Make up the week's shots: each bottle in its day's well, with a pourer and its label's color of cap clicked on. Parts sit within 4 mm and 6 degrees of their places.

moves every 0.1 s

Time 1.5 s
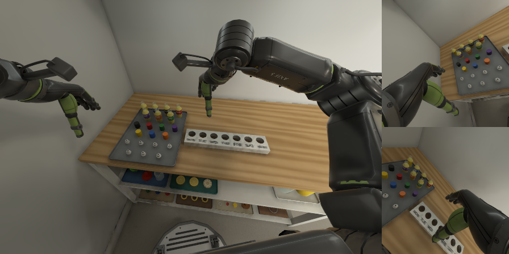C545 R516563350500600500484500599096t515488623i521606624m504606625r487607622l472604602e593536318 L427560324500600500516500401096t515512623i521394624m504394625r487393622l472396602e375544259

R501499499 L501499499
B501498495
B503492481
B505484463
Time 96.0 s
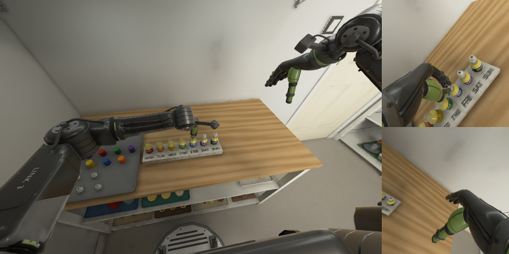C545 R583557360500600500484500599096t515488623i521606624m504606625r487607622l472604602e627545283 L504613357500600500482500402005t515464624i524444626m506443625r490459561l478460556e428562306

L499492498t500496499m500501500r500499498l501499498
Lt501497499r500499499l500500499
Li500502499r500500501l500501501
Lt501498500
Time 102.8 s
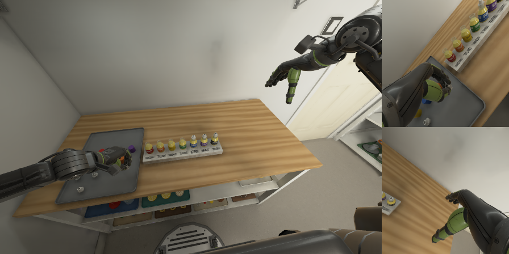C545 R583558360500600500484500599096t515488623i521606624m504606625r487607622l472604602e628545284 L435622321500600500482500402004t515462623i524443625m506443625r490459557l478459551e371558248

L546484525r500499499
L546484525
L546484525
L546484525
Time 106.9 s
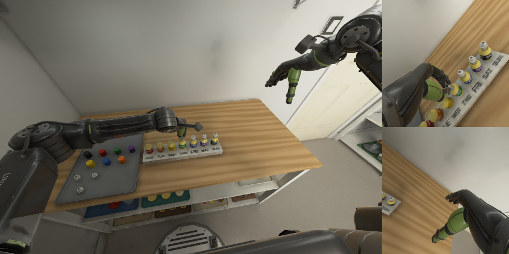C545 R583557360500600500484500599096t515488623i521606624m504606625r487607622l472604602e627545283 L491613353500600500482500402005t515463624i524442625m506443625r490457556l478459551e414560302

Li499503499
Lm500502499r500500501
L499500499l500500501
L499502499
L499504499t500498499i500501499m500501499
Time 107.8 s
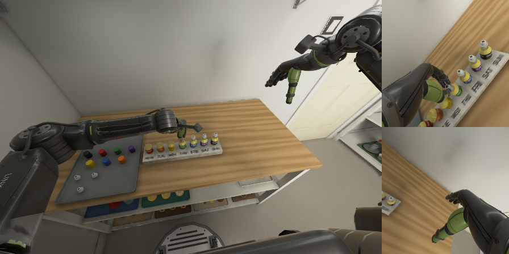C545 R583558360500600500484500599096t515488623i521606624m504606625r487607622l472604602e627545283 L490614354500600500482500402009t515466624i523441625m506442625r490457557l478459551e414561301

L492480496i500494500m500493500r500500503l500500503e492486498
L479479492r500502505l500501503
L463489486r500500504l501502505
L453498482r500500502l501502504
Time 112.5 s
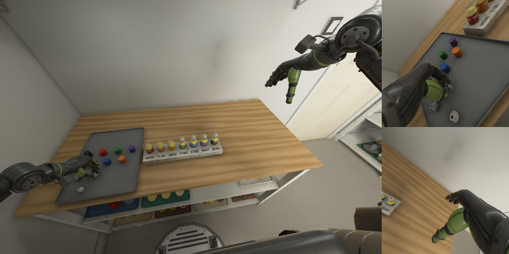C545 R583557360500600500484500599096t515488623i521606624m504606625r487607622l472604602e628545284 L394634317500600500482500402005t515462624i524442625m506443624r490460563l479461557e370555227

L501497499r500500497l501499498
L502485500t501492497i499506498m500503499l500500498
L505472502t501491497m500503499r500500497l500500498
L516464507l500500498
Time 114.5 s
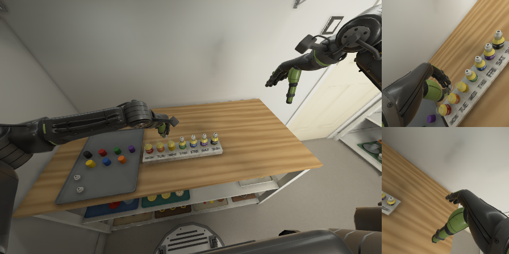C545 R583557360500600500484500599096t515488623i521606624m504606625r487607622l472604602e627545283 L474605351500600500482500402004t514462624i524443626m506443625r490457557l478458551e398554292

L517511505t501498499r500501501l501501501
L505510501t500499500i500502499m501500500r500501502l501501502
Lt500499500r500501503l501501503
Lt500499500r500501503l500501503
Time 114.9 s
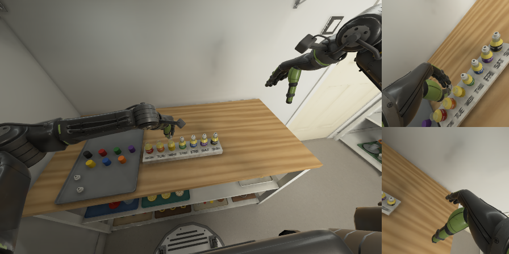C545 R583557360500600500484500599096t515488623i521606624m504606625r487607622l472604602e628545283 L477608352500600500482500402005t514463624i524443625m507443625r490458559l479459554e403556295

Li499501500r500501503l500501503
Lt501499499m500499500r500501503
Ll501500502
L498499499i500501499r500500502
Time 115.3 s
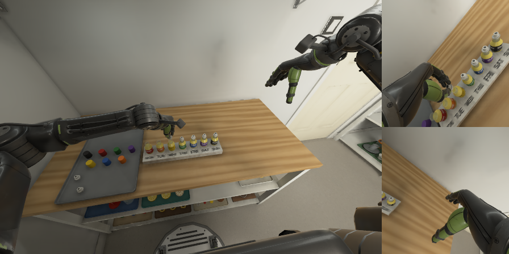C545 R583557360500600500484500599096t515488623i521606624m504606625r487607622l472604602e627545283 L477608352500600500482500402006t515464624i524442626m507442625r490459562l478460556e403556295

L497499498t501497499i500502499m500501499
Lt501493499i499503499m499504499r500500499
L499499499t502489497i499506498m499505498r500500497l500500498
Lt502487496i498507498m499506498
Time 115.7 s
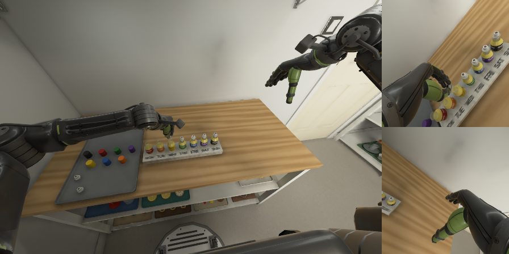C545 R583557360500600500484500599096t515488623i521606624m504606625r487607622l472604602e627545283 L476608352500600500482500402004t515462624i524443625m506443625r490459562l479460556e402556295

Lt501489496i499507498r500500497l500500498
L499502499t501493498i499505499m500504499r500499497l501499498
L499506499t501495498i499504498m500502499l501499498
L499510498t500497499i499503499r500499498l500499498
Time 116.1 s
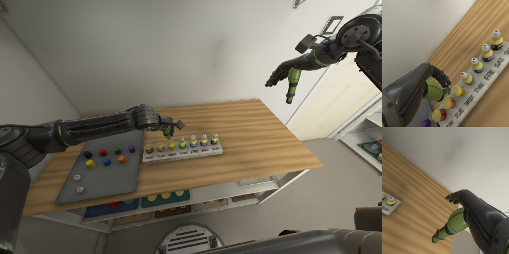C545 R583557360500600500484500599096t515488623i521606624m504606625r487607622l472604602e627545283 L476610352500600500482500402004t515463624i524443625m506443625r490458558l479459553e402557295

L499510498t500498499i499502499m500501499r500499500
L499509499r500500501l500500501
L499508499t501496499
L500509499t501493499i500503499m500502500
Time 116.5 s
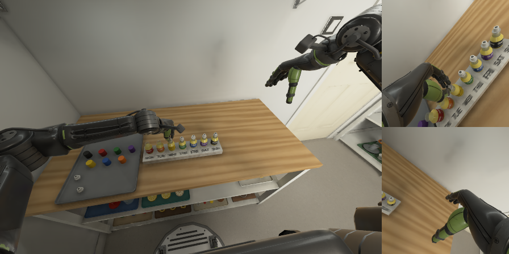C545 R583557360500600500484500599096t515488623i521606624m504606625r487607622l472604602e627545283 L476613352500600501482501402005t515464624i523443625m506444624r490458559l478459553e402559295

L499512498t501490497i499504498m500503499r500500499l500500499
L498511499t501489496i499505498r500499498
L498511499t501490497i499503499m500501500l500499498
L498507499m500502500r500499498
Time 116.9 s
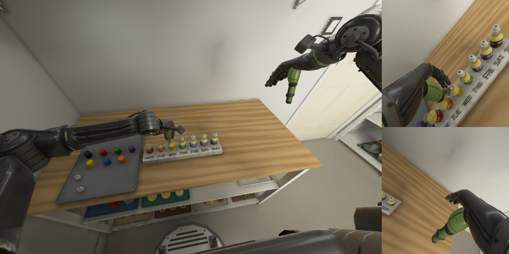C544 R583557360500600501484500599096t515488623i521606624m504606625r487607622l472604602e627545284 L477615353500600502482502402005t515464624i523444625m506445623r490457557l478459552e403561295

L497501498t502486496i499505499m500504499
L498496499i499506498l500500499
L498493499t501487496
L499493499t501491497i499505498m500504498e500492501
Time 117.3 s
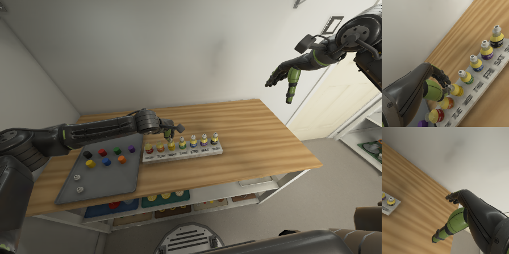C545 R583557360500600500484500599096t515488623i521606624m504606625r487607622l472604602e627545283 L476613352500600500482500402004t515462624i524443625m506444625r490457556l478458551e402560294

Lt500494498i499504499m500503499e500493501
L500497498t500496499i499503499m500502499l501500501
Lt500497499m500501499r500501502l501501502
Lt500498499i500502499r500501503l501501503
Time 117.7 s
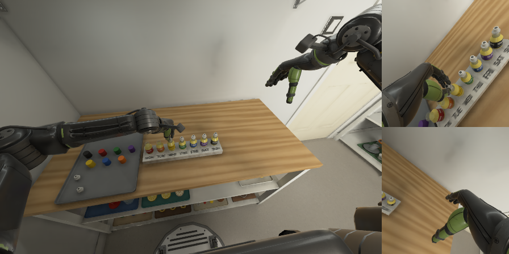C545 R583557360500600500484500599096t515488623i521606624m504606625r487607622l472604602e627545283 L476612352500600500482500402005t515464624i523443625m506443624r490458557l479459552e402558295

Lm500501500r500501504
L499498499l500501503
Lt501495499i499503499m500502499
Lt501493498m500503498l501500500
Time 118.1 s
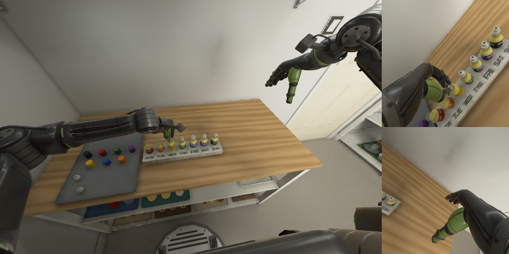C545 R583557360500600500484500599096t515488623i521606624m504606625r487607622l472604602e627545283 L476612352500600500482500402006t515464624i524443625m506443625r490458561l478460555e402558295

L499499499r500500498l500499498
L499502499m500503499
L499504499t500496499i500502499m500502499r500500499l500500499
L499503499t500499500i500501500m500501500r500500501l500501501
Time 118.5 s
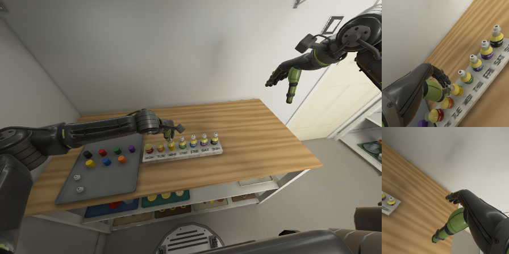C545 R583557360500600500484500599096t515488623i521606624m504606625r487607622l472604602e627545283 L476614352500600500482500402005t515463624i524443625m506444624r490458559l478459553e402559295

Lt500502500i500499500m500498500l500500501
Lt500504500i500496500m500496500l500500501
L498494498t500507500i500493500m500493500r500500501l501500501
L492484495t500507500i500493500m500493500r500500502l501501503
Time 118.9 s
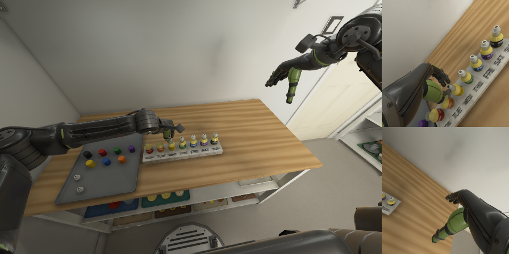C545 R583557360500600500484500599096t515488623i521606624m504606625r487607622l472604602e627545283 L476612351500600500482500402015t515469624i524438625m506438624r490458561l479460555e402558295

L483479490m500495501r500500503l501502503
L468488482t500502500l500501504
L456500475r499500502l500500502
L451507473r499500502
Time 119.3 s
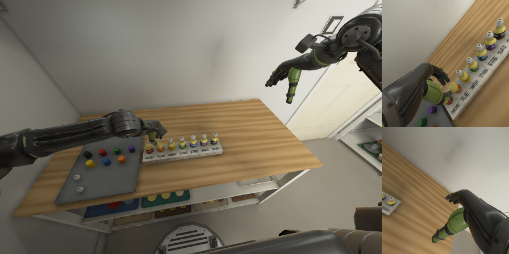C545 R583557360500600500484500599096t515488623i521606624m504606625r487607622l472604602e627545283 L464609345500600501482501402022t515472624i524435625m506435625r490458563l479461559e391556285

L451509473l500500501e466500457
L452510473r500501501e469497454
L452509473
L452510472499500501500r500501501
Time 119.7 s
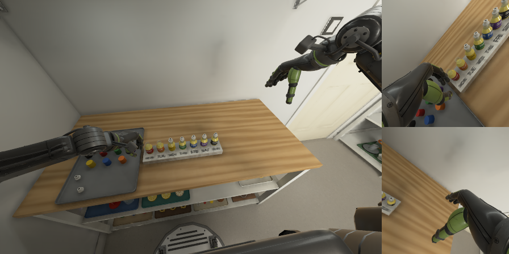C545 R583558360500600500484500599096t515488623i521606624m504606625r487607622l472604602e628545283 L441614332500600501482501402022t515472624i524435625m506435625r490459565l478461560e377556264

L452509472
L452509473
L452509473
L452509473
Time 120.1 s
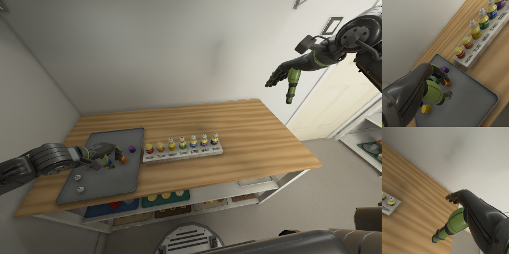C545 R583558360500600500484500599096t515488623i521606624m504606625r487607622l472604602e628545284 L421618320500600500482500402022t515472624i524435625m506435625r490460566l478461560e370555241

L452509473
L452510473
L453509473
L453509473
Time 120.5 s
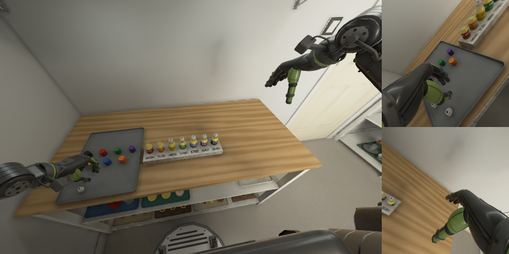C544 R583558360500600500484500599096t515488623i521606624m504606625r487607622l472604602e628545284 L403622310500600500482500402022t515472624i524435625m506435625r490460566l478461560e370552220

L456508476e505494468
L466506481e505497478
L477503487e504498487
L489501493e501501494
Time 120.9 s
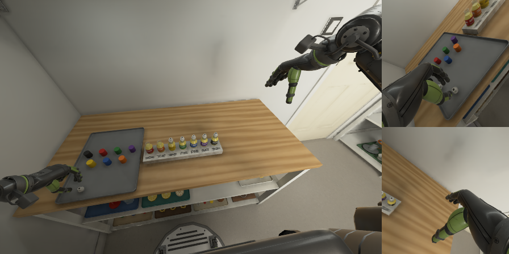C544 R583557360500600500484500599096t515488623i521606624m504606625r487607622l472604602e628545284 L387625301500600501482501402022t515472624i524435625m506435625r490460566l478461560e373549209

L497500498e501502499
hold
hold
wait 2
L502500500
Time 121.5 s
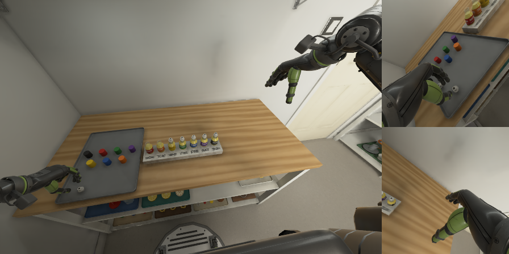C544 R583557360500600500484500599096t515488623i521606624m504606625r487607622l472604602e628545284 L387625301500600500482500402022t515472624i524435625m506435625r490460566l478461560e373550208

hold
hold
hold
L501507499
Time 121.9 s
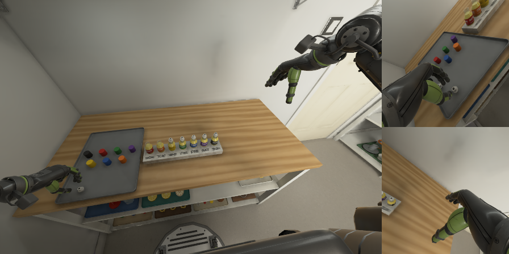C544 R583557360500600500484500599096t515488623i521606624m504606625r487607622l472604602e628545284 L388625301500600501482501402022t515472624i524435625m506435625r490460566l478461560e373550208

L501514499
L500515499500501500500
L500513499t500495500i500504500m500505500
L501511500
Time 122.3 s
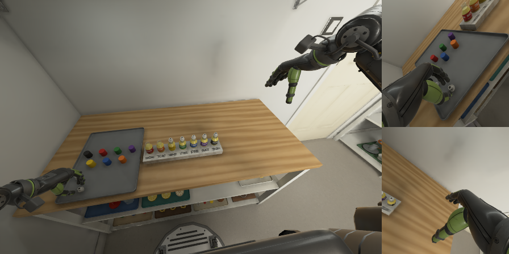C544 R583557360500600500484500599096t515488623i521606624m504606625r487607622l472604602e628545284 L388630301500600500481501402022t515472624i524435625m506435625r490460566l478461560e372550211

L501509500t500495500i500504500m500505500
L500505499t500495500i500505500m500505500
hold
Lt500497499i499502500m500502499
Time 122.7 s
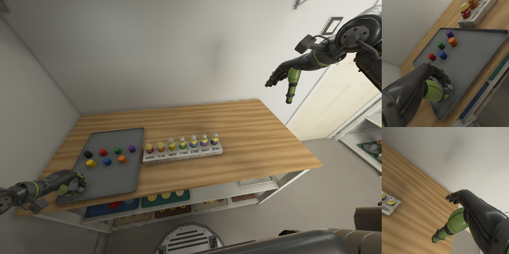C544 R583557360500600500484500599096t515488623i521606624m504606625r487607622l472604602e628545284 L388634301500600500481500402008t515465624i524441625m506442626r490460566l478461560e372550212

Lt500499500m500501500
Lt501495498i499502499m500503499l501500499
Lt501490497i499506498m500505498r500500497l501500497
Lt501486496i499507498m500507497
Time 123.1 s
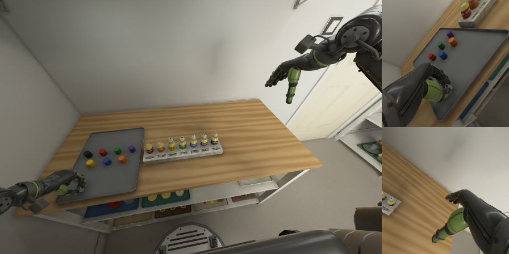C544 R583557360500600500484500599096t515488623i521606624m504606625r487607622l472604602e628545284 L388634301500600500481500402006t515464624i523441625m506443625r490460566l479461559e372550212

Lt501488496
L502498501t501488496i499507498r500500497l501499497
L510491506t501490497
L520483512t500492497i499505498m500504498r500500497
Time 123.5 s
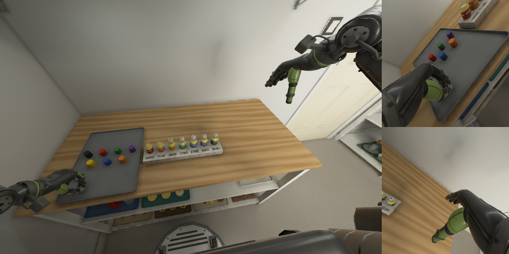C544 R583557360500600500484500599096t515488623i521606624m504606625r487607622l472604602e628545284 L389633301500600500482500402004t515462624i523442625m506444625r490460562l479461556e372551213

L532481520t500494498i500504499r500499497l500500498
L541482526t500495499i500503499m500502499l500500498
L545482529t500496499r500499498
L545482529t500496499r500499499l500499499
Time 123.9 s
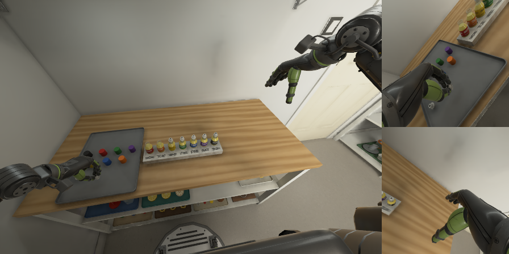C544 R583557360500600500484500599096t515488623i521606624m504606625r487607622l472604602e628545284 L405625312500600500481500402004t515463624i524442625m506445625r490459558l479460553e370553224

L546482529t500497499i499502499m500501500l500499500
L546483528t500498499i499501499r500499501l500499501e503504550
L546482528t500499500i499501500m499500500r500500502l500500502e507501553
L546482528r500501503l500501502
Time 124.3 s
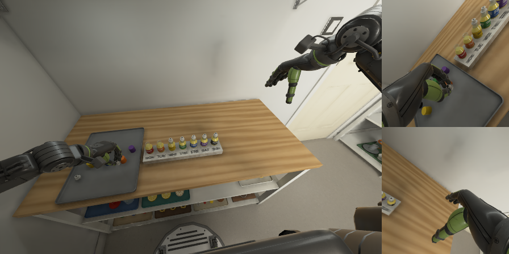C545 R583557360500600500484500599096t515488623i521606624m504606625r487607622l472604602e628545284 L425617325500600500481500402005t515463624i524442625m506444625r490458559l478459553e371555245

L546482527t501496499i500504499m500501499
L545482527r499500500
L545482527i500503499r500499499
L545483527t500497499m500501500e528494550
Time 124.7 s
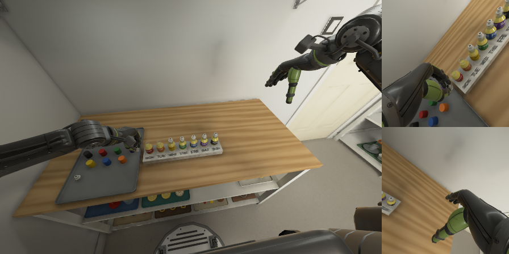C545 R583557360500600500484500599096t515488623i521606624m504606625r487607622l472604602e628545284 L442611336500600500481500402005t515463624i524442625m506444625r490459561l478460555e379555268

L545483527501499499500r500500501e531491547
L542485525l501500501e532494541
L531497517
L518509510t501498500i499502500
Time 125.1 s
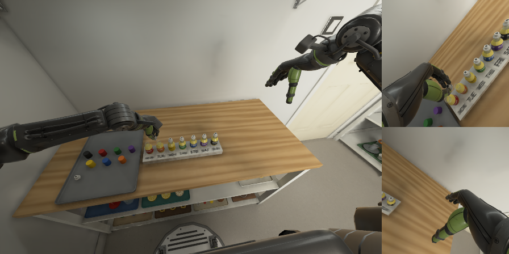C545 R583558360500600500484500599096t515488623i521606624m504606625r487607622l472604602e627545283 L461606348500600500482500402005t515463624i524442625m506444625r490459561l479460555e391553285

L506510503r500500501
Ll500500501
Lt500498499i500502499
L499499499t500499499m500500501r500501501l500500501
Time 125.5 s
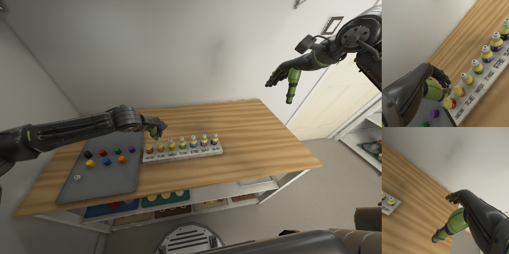C545 R583557360500600500484500599096t515488623i521606624m504606625r487607622l472604602e628545283 L463608349500600500482500402005t515464625i524442626m506445625r490459562l479460556e393554287

Li500501499r500501501
Lt500499500r500501502l501500501
hold
L498499499t500498500m500500499
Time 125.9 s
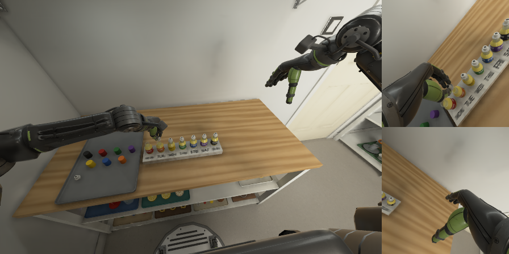C545 R583558360500600500484500599096t515488623i521606624m504606625r487607622l472604602e628545283 L463608350500600500482500402006t515464625i524442625m506444626r490460564l479460557e392555287

hold
hold
Ll500500501
hold
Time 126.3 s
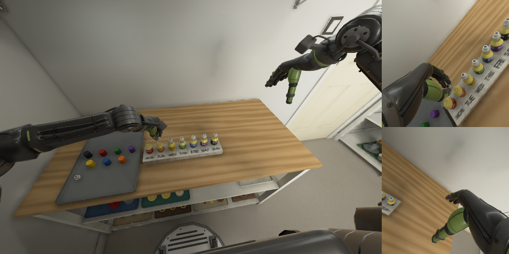C545 R583558360500600500484500599096t515488623i521606624m504606625r487607622l472604602e628545283 L463608350500600500482500402006t515464625i524442625m506444625r490460564l479460558e392555286

L499502498t501499500
L498506498
L498509499
L498510499
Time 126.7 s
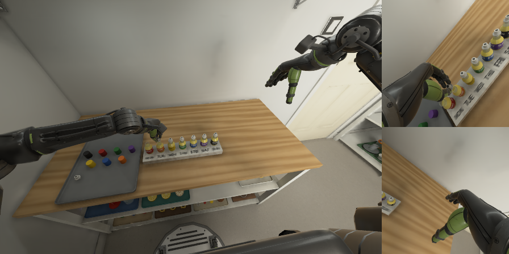C545 R583558360500600500484500599096t515488623i521606624m504606625r487607622l472604602e628545283 L463611350500600500482500402006t515464625i524442625m506444625r490460564l479460558e392556286

L499510499r500500501
L499510499t500499499
L499513497
L499516497t500497499
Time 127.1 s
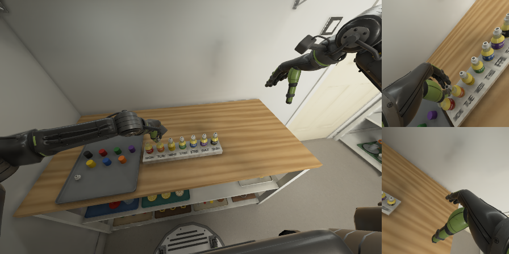C544 R583557360500600501484500599096t515488623i521606624m504606625r487607622l472604602e627545284 L463613351500600502482502402006t515466625i524444625m506447622r490460565l479460558e392558287

L498518497t500492498i499502500m500500502r500500499l500500499
L498518496t501487496i499503499m500501501r500500497l500500498
L498515496497500501500t501482495i499504499m500503501
L497509496i499504499r500500497l501499498
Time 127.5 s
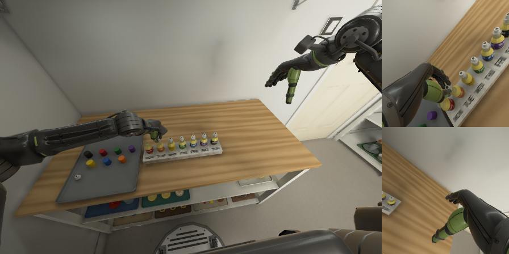C544 R583557360500600501484500599096t515488623i521606624m504606625r487607622l472604602e627545284 L463613351500600502482502402005t515466625i523445624m506448622r490460563l478460557e392558287

L497504497r500500497l501499498
L498501497t501484495m500503500l501499498
L499500497t501489497i499504499m500502500r500500497l500500498
Lt500493498i499503499m500502500l500500498
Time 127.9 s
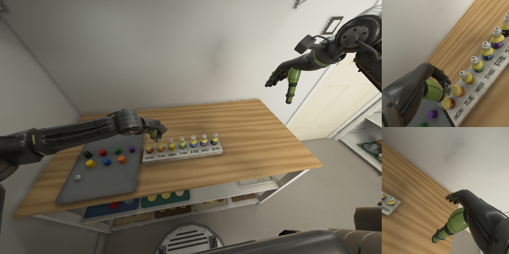C545 R583558360500600500484500599096t515488623i521606624m504606625r487607622l472604602e627545283 L462612350500600501482500402004t515464625i524443625m506446624r490460559l479459554e392557286

Lt500495498i500502499m500501500r500499498l500500498
Lt500496499
Lt500497499i500501499r500499501l500500501
L499496498i500501500m500500501r500500503l500501502
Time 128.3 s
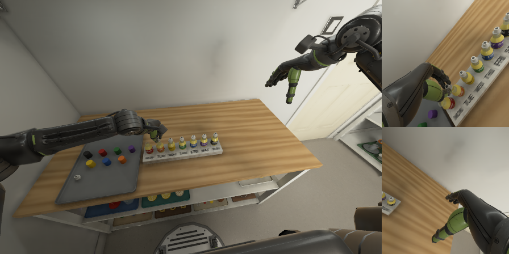C545 R583557360500600500484500599096t515488623i521606624m504606625r487607622l472604602e628545283 L462612350500600500482500402005t515465625i524443625m506446624r490459559l478459553e392557286

L499488498t500498499l500501503
L499485499i499501500m500499500r500500503l501501503e499491500
Lr500500503e499492500
Li499501500l501500502
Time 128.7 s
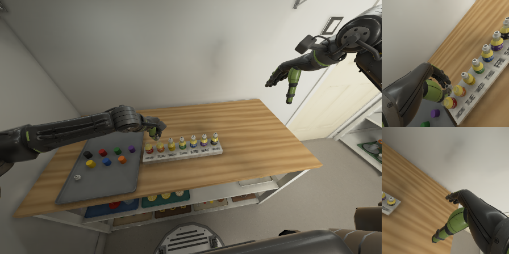C545 R583558360500600500484500599096t515488623i521606624m504606625r487607622l472604602e628545283 L462608349500600500482500402006t515465624i524442625m506445624r490459562l479461556e392554286

L499499499t500497500m500501500
Lt501495499i499504499m500503499
L500501498t501494499r500500498l500499498
L501506497t500495499i500503499r500500497l500500498
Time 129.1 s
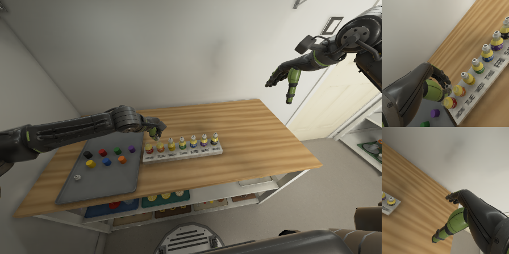C545 R583558360500600500484500599096t515488623i521606624m504606625r487607622l472604602e628545283 L463609349500600500482500402005t515464625i523443626m506446624r490459563l479460556e392554286

L501511497t500496499m500501500
L501511498t500497499i500502499r500500499
L500510499r500500501l500500501
L499510499t500498499m501500500r500500502
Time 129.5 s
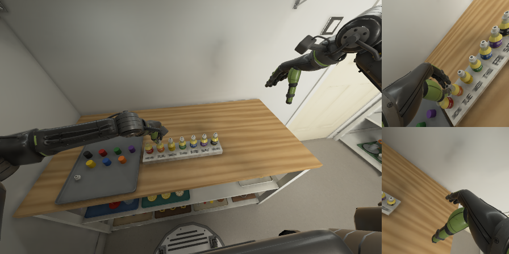C545 R583558360500600500484500599096t515488623i521606624m504606625r487607622l472604602e628545283 L463614349500600500482500402005t515464625i524443625m506446625r490459562l479460556e393557287

L499510499l500500502
L499511498i500501500r500500502
L499513498
Lt500494499i499501500m500500501
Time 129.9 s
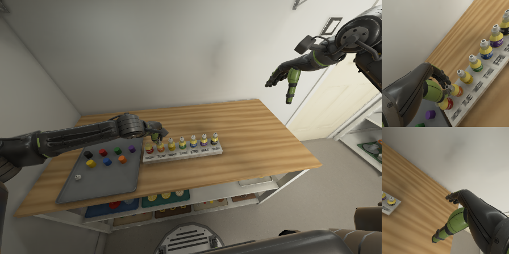C544 R583558360500600501484499599096t515488623i521606624m504606625r487607622l472604602e627545284 L463615350500600502482502402005t515466625i524444625m506447623r490459564l479460557e393559287

L499508497t500493499r500500499l500500499
L499501497r500500498
L498496498i500501500m500499501l500500498
L499493498t500496499
